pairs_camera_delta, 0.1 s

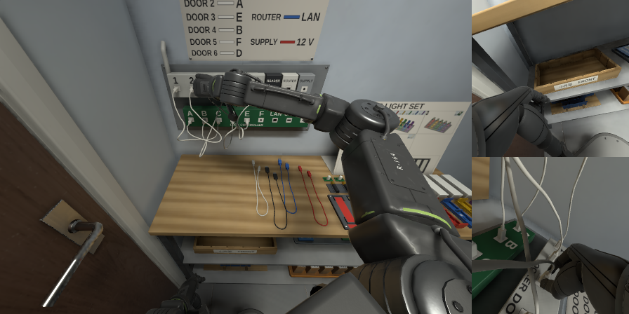R -97 -233 549, 1 -47 88, -100 -1 0, 0, tips 14 30 103, 14 48 106, 6 37 53, -9 36 47, -18 35 42. L -103 443 507, 39 76 53, 28 45 -85, 81, tips 13 10 103, 18 -89 104, 3 -90 105, -11 -90 102, -24 -88 86. Base. Head -24 40. Camera 1327, 0 -77 -64

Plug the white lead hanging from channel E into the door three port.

R: position x=+1 y=-2 z=+4 rotation rx=-0.3 ry=+0.5 rz=+0.3 thumb thumb_x=+0 thumb_y=+0 thumb_z=+0 index index_x=+0 index_y=+0 index_z=+0 middle middle_x=-1 middle_y=+0 middle_z=+0 ring ring_x=+0 ring_y=+0 ring_z=+0 little little_x=+0 little_y=+0 little_z=+0 | L: position x=+0 y=-1 z=+2 rotation rx=-0.2 ry=+0.0 rz=+0.0 | base forward=+0 left=+0 turn_left=+0.0 | head pan=+0.1 tilt=+0.0
